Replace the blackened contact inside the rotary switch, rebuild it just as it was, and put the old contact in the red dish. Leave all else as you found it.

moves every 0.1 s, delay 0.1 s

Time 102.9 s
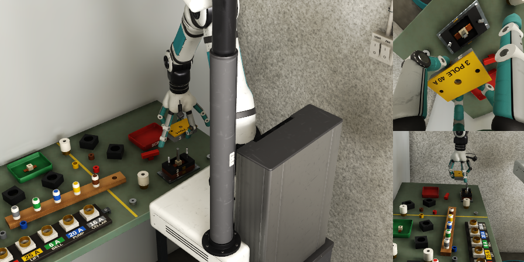C535 R483785659500600499437500578058t500463646i600468640m522530646r479531646l410471645e508648591

R505541530
R503540517
R502534507i496501502
R501525502i494502503r503491497
R501516499
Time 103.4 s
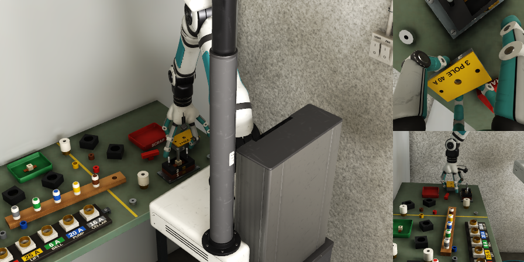C535 R484807671500600499437500578058t500463646i596469642m522530646r479531646l411471645e503663613

R500508498i495502503
R500502499i495502502
hold
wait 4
R500498498
hold
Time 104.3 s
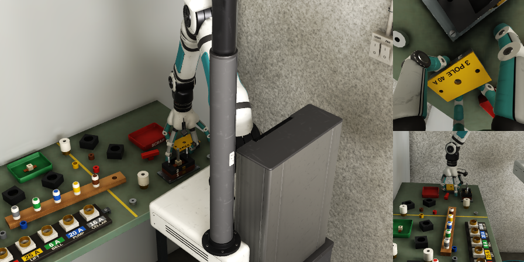C535 R484809671500600500437500578058t500463646i589471645m521530646r478530646l411471645e503664614

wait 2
R501500500t500506498m498495499r502495499
Rt500501500m500499500r500499500
Rt500499500m500501500r500501500
Rm501501500r499501500
Rt500499500
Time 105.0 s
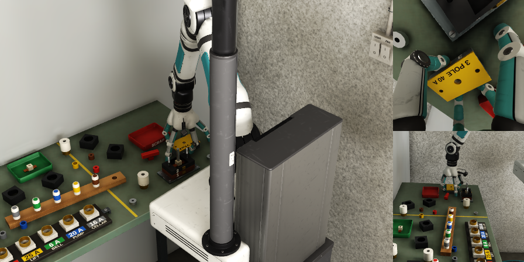C535 R484809671500600500437500578061t500461647i589471645m522532646r478531646l411471645e503664614

Ri502499499m501501500r499501500l498499499
Rt500495500i503499499m503504500r496504500l497499499
Rt500491500i511496494m505507500r493508500l488496494
R500499499t500489500i513496492m507509500r490512500l487496492
Rt500491500i513496492m506508500r490513500l485495489
R501497499t500495500i511496492m504505500r495507500l489496491
R501493499i508497494r499501500l491497493
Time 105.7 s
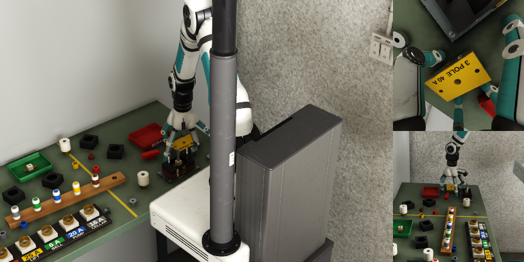C535 R484809671500600500437500578085t500450647i601467638m529540646r469542646l398467638e503664614

R501485499i507498494r502498500l494498495
R500477499i505498496
R500468495i504499497l498499498
R499462488r501499500
R497465474
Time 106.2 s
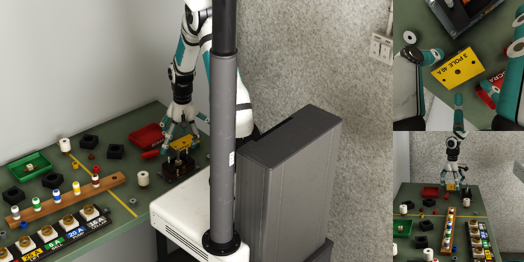C535 R484797670500600500437500578089t500448647i612463629m530542646r469543646l388464630e505656604

R496473461
R495485453
R494497451l499500500
R495509457
R497517468
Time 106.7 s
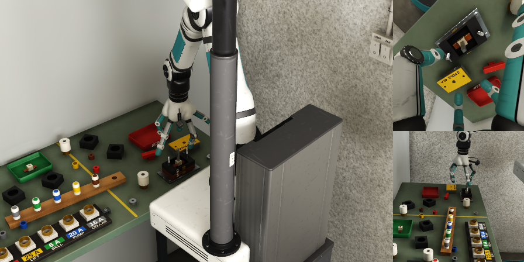C535 R481788647500600501437500578089t500448647i613463629m530542646r469543646l387463629e507647588

R499519482
R500517492
R500509498
hold
R501499500
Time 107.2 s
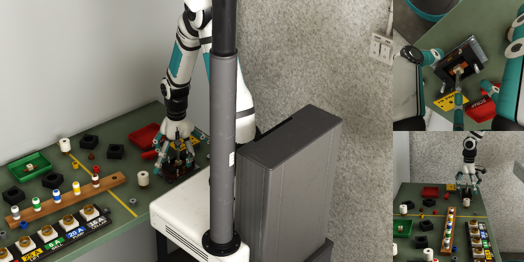C535 R480797640500600500437500578089t500448647i613463629m530542646r469543646l387463629e505648590

hold
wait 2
R500500500
R500501501
R500505500500501500500
R501510500
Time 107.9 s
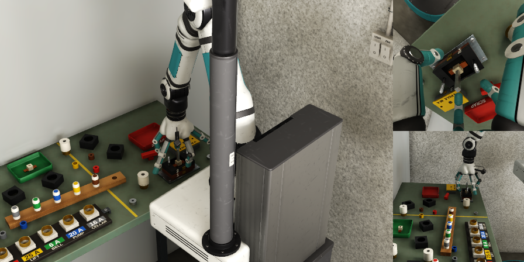C535 R480797640500600500437500578089t500448647i613463629m530542646r469543646l387463629e504648591

R501511500
R501509500
R501508499
R501507499
hold
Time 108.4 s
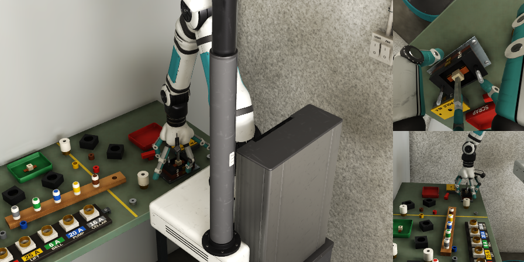C535 R480803640500600500438500578089t500448647i613463629m530542646r469543646l387463629e502651595

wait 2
Rt500502500m499498500r501499500
Rt500505500m497496500r503496500
Rt500509500m495493500r505493500
Rt500511500m494491500r506491500
Rt500511500m493490500r507490500
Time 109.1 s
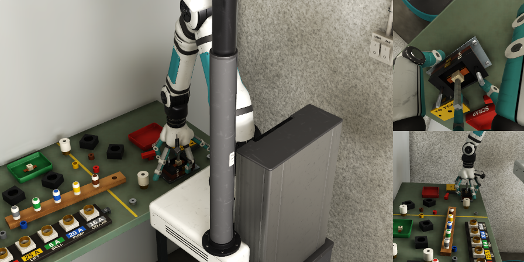C535 R480803640500600500438500578077t500454647i613463629m527538646r472539647l387463629e502652596

Rt500504500m496494500r505493500
Rt500504499i499500501r502497499l501500501
Rt500507498i497501503m497496499r503496499l504501503
Rt500510497i494502505m497495498r503495498l506502505
R501492500i493502506l506502505
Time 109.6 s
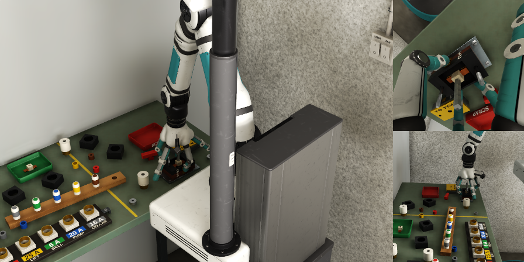C535 R480803640500600500438500578061t500462646i611464631m522531646r477532646l390464631e502652596

R501483500t500509497i494502505m496493498r504493498l506502505
R501473499i494502505l506502505
R501466499i494502505l506502505
R501464500i494502504l506502504
R500465500i497501502r503494498l506502504
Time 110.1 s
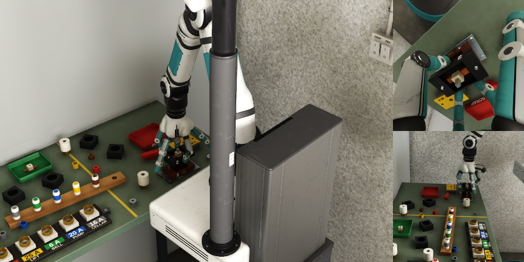C535 R480791640500600500438500578059t500463646i602467639m522531646r478531646l398467638e507645584

R499473503
R498482508i497501502l505502503
R495491519
R492498530
R488503541m497493498l503501501
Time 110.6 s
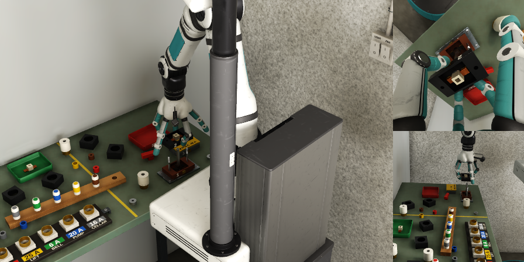C535 R479780644500600500438500578059t500463646i598468641m522531646r478531646l405469643e509644581

R485506549
R483509553l503501501
R483510554501499500500l503501501
R483511554
R484512554
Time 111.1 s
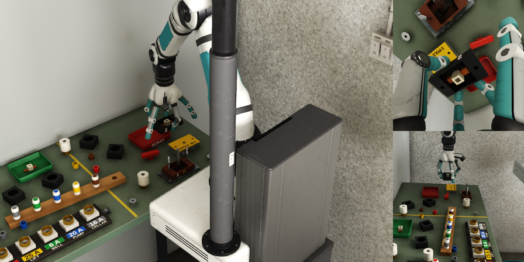C535 R470784671500600499438501578059t500463646i597469642m522531646r478531646l409471644e501655601

R484514554
R483515553
R483517553
R484519552
R486521547
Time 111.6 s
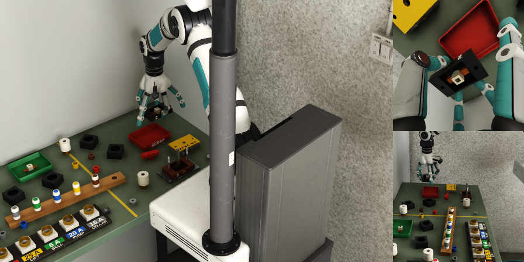C535 R460793702500600499437501578059t500463646i596469642m522531646r478531646l411471645e494677622

R487522539
R491523526
R496522514
R499516505
R500511500
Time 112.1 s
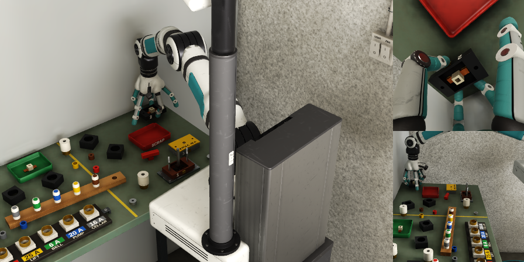C535 R454806720500600499437501578059t500463646i596469642m522531646r478531646l411471645e490702634

R500505499
hold
hold
Rm498493498r502493499
Rt500507498m498494498r501495499
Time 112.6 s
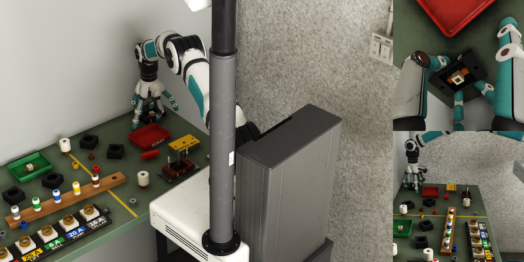C535 R454809720500600500437500578059t500463646i596469642m522530646r478531646l411471645e489704634

R500499499t500502500m499498500r501498500
R500500499t500499500m500501500r500500499
Rr500501500
Rm501501500r499501500
R501499499t500499500m501501500r499501500
Rt500497500m503503500r498503500
Rt500492500i505498496m506507500r495507500l492497496
Ri509497493m507508500r495507500l487496493
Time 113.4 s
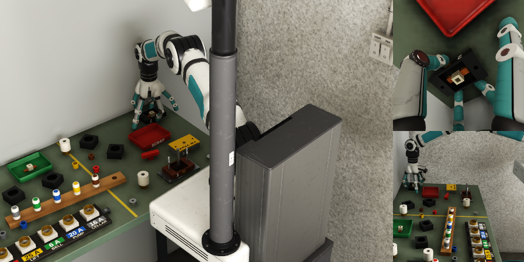C535 R454809720500600500437500578065t500459647i596469642m523533646r476533646l411471645e489704634

R500497499i510497493m506508500l487496492
R500494499i511496491l487496491
R501487499i508497493m500501500r499500500l489496492
R501483499m499498500r500499500
R501488499m498497500l495498495
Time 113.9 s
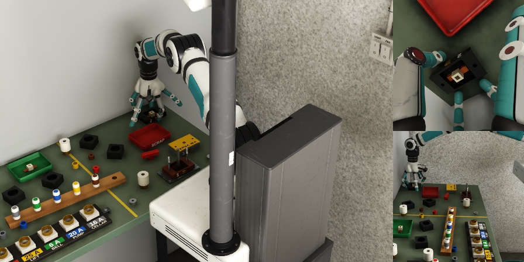C535 R454807720500600500437500578081t500453647i608465633m530541646r472539646l393465634e489703634

hold
Rl498499498
Rl496499496
R500498499t500502500i505499495r501499500l496499497
R501492497t500505500m497496500r503496500
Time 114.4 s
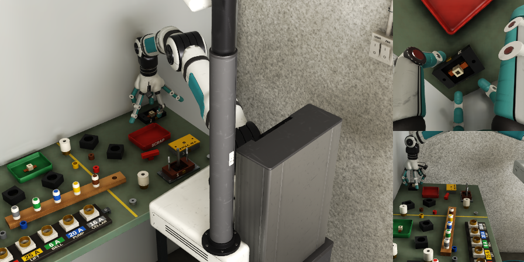C535 R454804721500600500437500578079t500453647i608465634m528538646r472539646l389464631e490701633

R503485493t500508500m495494500r505493500
R506483483t500510500m494491500r506491500
R509484473t500511500m493491500r507491500
R512485463t500511500m493491500r507491500
R514485456t500511500m493491500r507491500
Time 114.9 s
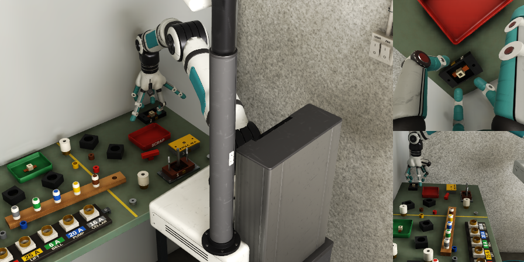C535 R456798714500600500437500578058t500464647i608465633m522530646r478530646l387464629e491689629

R515485453t500511500m493491500r507490500
R516486452t500512500m493490500r507490500
R516487452t500504499i504498496m498497499r502497499
R516488452t500517491i502499498m491487493r509487493l504501503
R516488452t500502500i504499496m499498500r501498500l500499500
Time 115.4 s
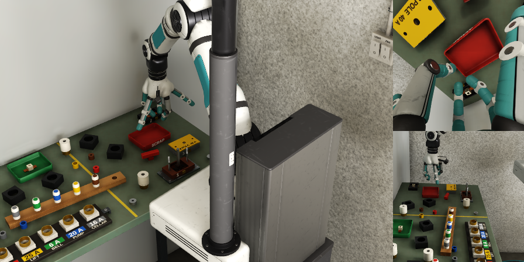C535 R465790686500600501437499578026t500480646i609465633m513518646r487517646l387464629e498662610

R516489452t500500502i504499496m499499502r501498502l499500499
R517490451t500494503m502503502r498503502
R517490451t500514492i502499498m492489493r508489493l502501502
R516491452t500500501i504499496m500499500r501500500l499500499
R515493453t500505498i503499497m497496498r503496498l499499499
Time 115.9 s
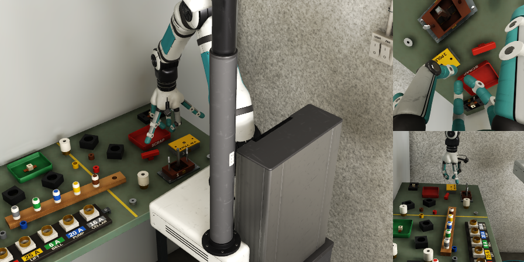C535 R473785662500600501437499578015t500486644i609465633m509513645r491513645l390464632e504650595

R514496458t500508495i500500499m494493495r506492495l501500501
R512498466t500495502i502499498m502503502r497503502l497499497
R509502477m503505504
R506506486i503499497
Ri504499497l497499497
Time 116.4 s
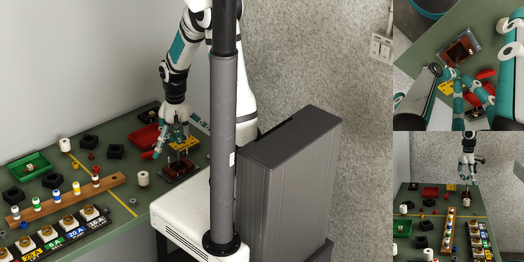C535 R480784640500600501437500578014t500485645i607465634m509512646r491512645l389464631e509644580

R501501499r500502501
hold
Ri504499496
hold
R500500500i504499496
R499503501i502499498
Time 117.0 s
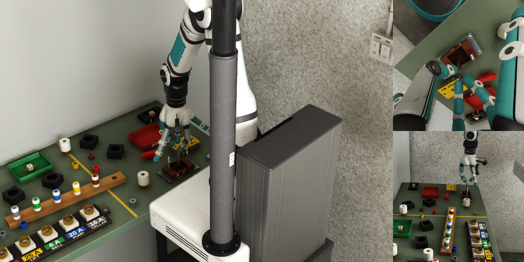C535 R480785640500600500437500578018t500483646i608465633m510514647r490514647l389464631e509644581

R499515501i505498496
R500527500i502499498
R501531500i504499496
R501530500
R501523499i502499498
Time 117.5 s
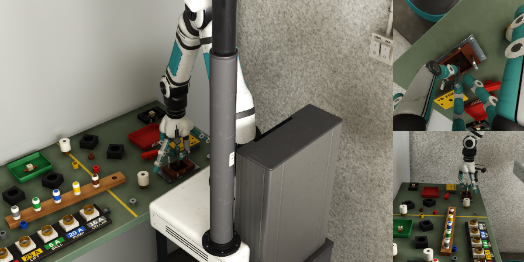C535 R480798640500600500437500578018t500483646i612464630m510514647r490514647l389464631e504649592

R501516499
R501512499
R501510500
R501506500
hold
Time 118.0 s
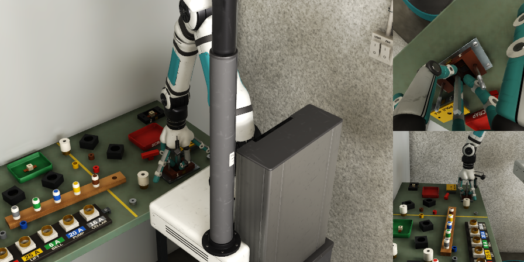C535 R480805640500600500437500578018t500483646i613463629m510514647r490514646l389464630e501652597

Rt500499501
hold
Rr500499501l499500499
Rr501499500
Rt500503499i499501501m498498499r501498499
R501500499t500506497i494502505m496495497r503496497l502501502
R501498499l505502504
R501491499t500506497i494502505l507502506
R501483500i494502505l507502505
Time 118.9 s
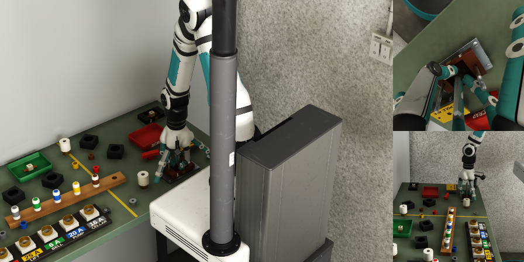C535 R480804640500600500437500578015t500484646i608465633m509513646r491513646l393466634e501652597

R501473500i494502505l506502505
R501465500i494502504m498495498r502496498l505501504
R501462499i494502504l505502503
R500464499i494502504l502500501
R496474500i493502504
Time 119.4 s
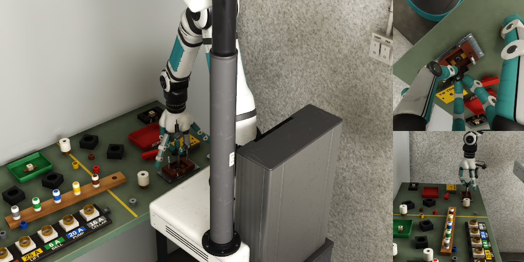C535 R480788640500600501437500578015t500484646i600468639m509512646r491513646l402468642e507645585

R490485500499498500500i493502504
R479498500500494500500
R468509499500492500500i495502503
R458519499500490500500
R453527499500488500500
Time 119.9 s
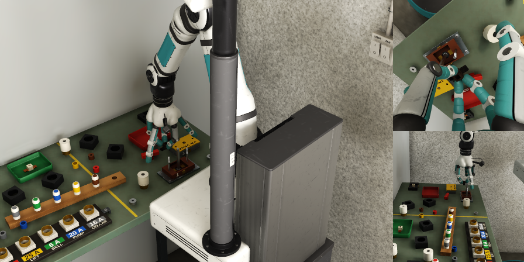C535 R468785640500600500430500572015t500484646i591470644m509512646r491513646l405469643e505645582

R456533499500489501500
R463535499500491501500
R478533499500494501500
R492529499
R499521500
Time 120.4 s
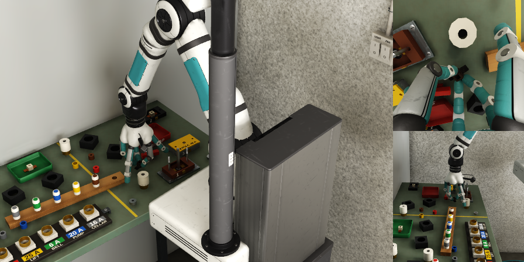C535 R449805639501600500420501559015t500484646i590471645m509512646r491513646l405469643e486658596

R501513500m499495497r501495498
R501506500
hold
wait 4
R502500500
hold
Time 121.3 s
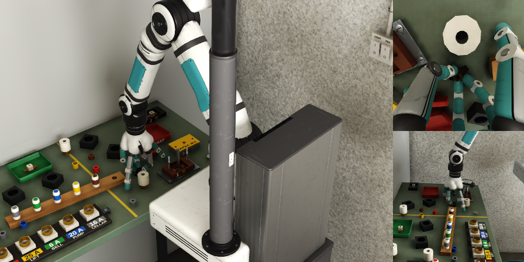C535 R449809639500600500420500559015t500484646i590471645m509512646r491512646l405469643e484660598

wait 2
R501500500t500503498m500498499r501498499l498499499
Rt500501500m500499500r500499500l499500500
Rt500499500m500501500r500501500
Rm501501500r499501500
Rt500499500
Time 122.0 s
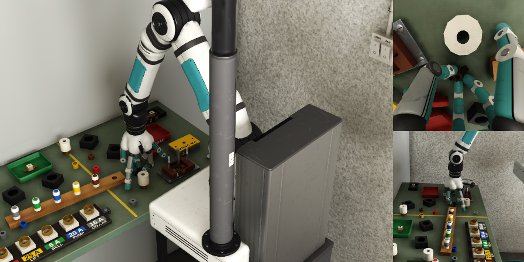C535 R449809639500600500420500559016t500483646i590471645m509513646r491513646l405469643e484660598

Rt500499500i502499499m501501500r498501500l498499499
R501499500t500494500i505498497m503504500r496504500l495498497
R501498500t500493500i513496492m504506500r496506500l490497493
R501497500i513496492l487496490
R501494500i514495490m503504501r498504501
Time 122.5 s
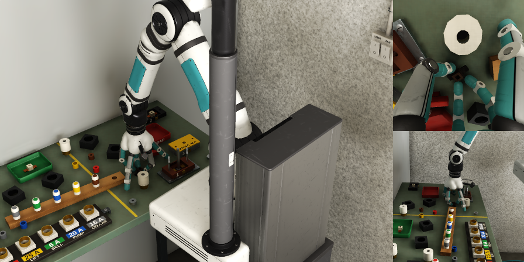C535 R449809639500600500420500559028t500477646i597469641m512517646r487517646l400467640e485660598

R501486500i511496491l494498495
R499477500i509497493l496499497
R488474501500502500500i506498495l496499497
R475476501500504500500
R461482502500506500500l496499496
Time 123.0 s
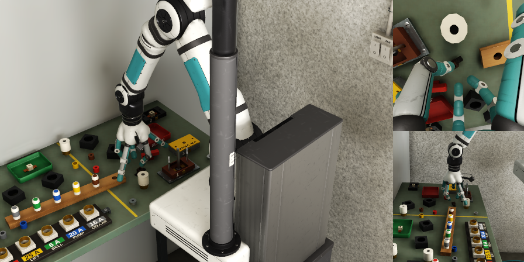C535 R445799639500600500421500561033t500475646i612463630m514520647r486520647l393465634e487656594

R451487503500508500500i502500498l495499495
R446492504500508500500l496499496
R445495504500508501500i503499497l497499497
R446497503500509501500
R446499503500509501500
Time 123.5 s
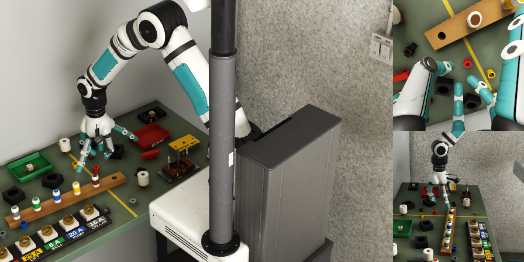C535 R416794641500600500431500572033t500475646i611464631m514520647r486520647l388464629e476662593

R446501504500508501500
R446503504500508501500
R446504504500508501500
R447505503500508501500
R450506503500508501500
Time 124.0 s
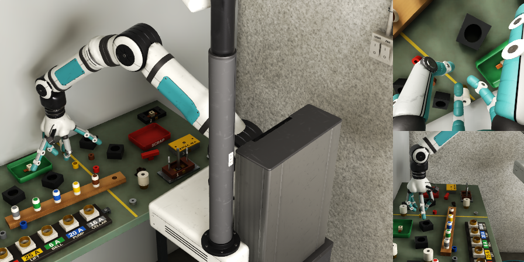C535 R382796643501600500445501584033t500475646i612464630m514520647r486520647l387464629e457683596

R452507504500508501500
R459508503501507501500
R467508502501505501500
R480508502500503501500
R491510501
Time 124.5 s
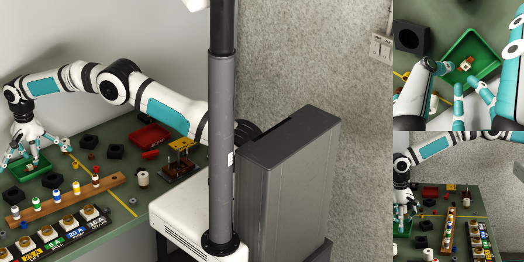C535 R362801644501600500455500589033t500475646i612464630m515520647r486520647l387464629e447703597

R497506501
R500501500
hold
hold
hold
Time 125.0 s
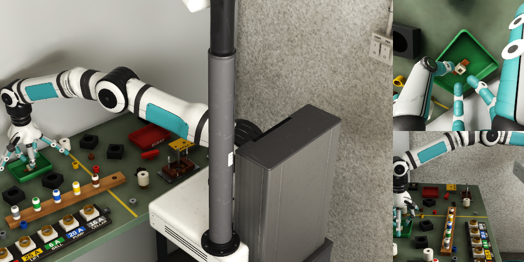C535 R360803645500600500455500589033t500475646i612464630m515520647r486520647l387464629e446710597

hold
R502498500
hold
R502498500
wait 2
R500499499500502500500
R499500498
R500504499500501500500
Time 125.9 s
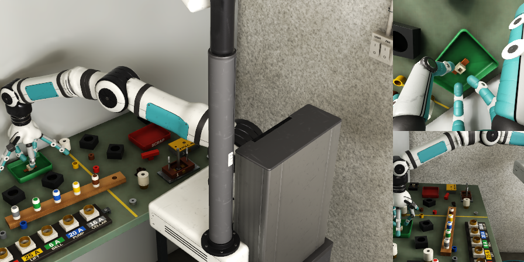C535 R360803644500600500456500590033t500475646i612464630m515520647r486520647l387464629e446710597

R502508500
R502509500
R502508500
R501504499
hold
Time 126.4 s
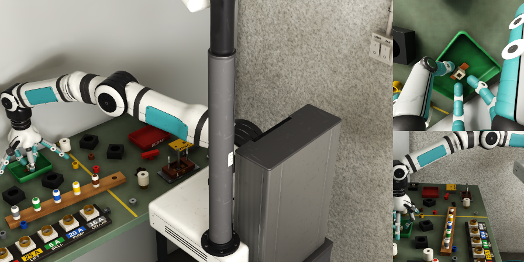C535 R360807644501600500457500590033t500475646i612464630m515520647r486520647l387464629e445713597

hold
R502499500
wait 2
Rt500503500i501500499m498497500r502497500
Rt500507500m496494500r504494500
Rt500510500m494492500r506492500
Rt500505500m497496500r503495500
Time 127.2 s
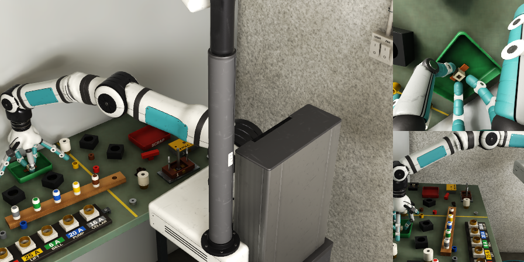C535 R360808644500600500457500590022t500481647i611464631m511516647r489516647l387464629e445713597

Rt500505500m497495500r503495500
Rt500502499m498498499r502497499l500500501
Rt500505497i499500500m497495497r503495497l503501503
Rt500504497i497501502m497497497r503496497l506502505
R502495500t500505498i496501503m497496498l506502505
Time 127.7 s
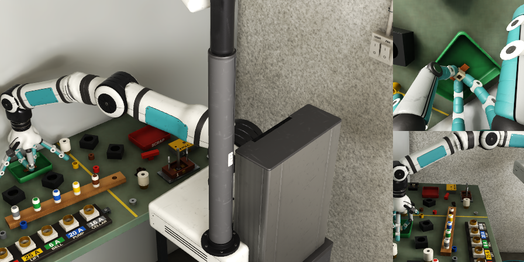C535 R360808644500600500457500590014t500485646i607465634m509512646r491512647l390464631e445713597

R502487500i498501502l506502505
R503481500i499500500l506502505
R505480499t500505498r503496498l506502505
R513483499i499500500l506502504
R524485499i495502503l506502504
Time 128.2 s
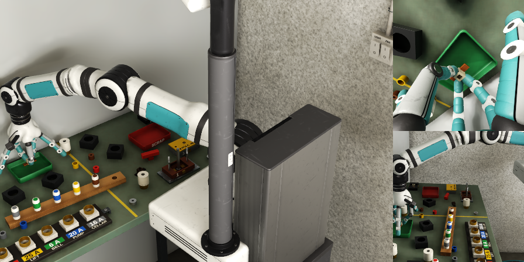C535 R361800644500600500457500590014t500485646i603467637m509512647r491512647l398467638e446708597

R536487499t500505497i494502504r503495497
R546487498i494502504m498495497l505501503
R553487498t500506497i493502504l504501502
R557487497500500500500m497495497l504501502
R559488497i495502503r503495497l504501502
